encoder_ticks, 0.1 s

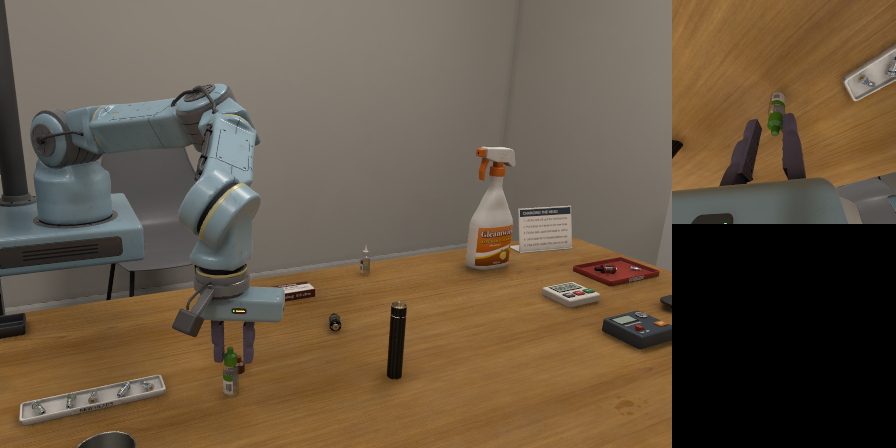R joints 52 78 -65 63 41 88 162, 204 -646 62, 0 0 -100, -89 46 0, 26. Torso joints 480. Camera 31 -1293 431, 44 85 -28, 89 -45 3
2644,2934,1312,2770,2517,3048,3889,26,480

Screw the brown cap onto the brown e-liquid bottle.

2644,2935,1312,2769,2516,3050,3890,26,481
